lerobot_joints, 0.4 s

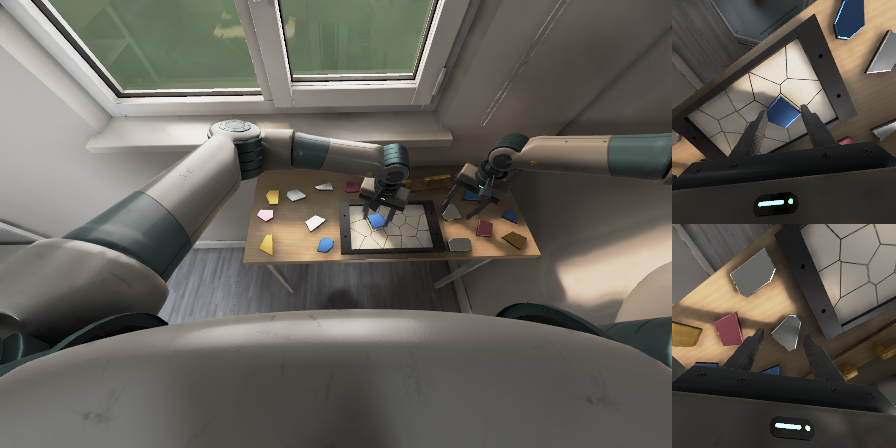R joints 88 63 -121 105 -101 59 -95, 515 -433 43, 0 0 -100, 63 77 0, 74. L joints 71 -2 -99 89 -110 82 -109, 481 -146 48, 0 0 -100, 40 92 0, 62. Torso joints 794. Base. Camera 120 -5 700, 47 -1 -88, -2 -100 0
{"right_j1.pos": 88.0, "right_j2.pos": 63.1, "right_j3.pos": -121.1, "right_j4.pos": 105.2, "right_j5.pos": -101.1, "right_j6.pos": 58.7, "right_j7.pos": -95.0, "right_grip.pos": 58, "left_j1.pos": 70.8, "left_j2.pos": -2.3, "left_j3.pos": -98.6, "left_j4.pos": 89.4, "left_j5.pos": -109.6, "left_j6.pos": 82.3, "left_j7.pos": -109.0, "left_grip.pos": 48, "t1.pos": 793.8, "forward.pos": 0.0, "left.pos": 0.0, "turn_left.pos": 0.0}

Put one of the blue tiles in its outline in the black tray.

{"right_j1.pos": 86.6, "right_j2.pos": 62.2, "right_j3.pos": -121.1, "right_j4.pos": 103.9, "right_j5.pos": -101.5, "right_j6.pos": 57.5, "right_j7.pos": -95.0, "right_grip.pos": 58, "left_j1.pos": 70.2, "left_j2.pos": -2.5, "left_j3.pos": -99.0, "left_j4.pos": 88.2, "left_j5.pos": -110.0, "left_j6.pos": 81.6, "left_j7.pos": -109.7, "left_grip.pos": 41, "t1.pos": 793.8, "forward.pos": 0.0, "left.pos": 0.1, "turn_left.pos": 0.0}
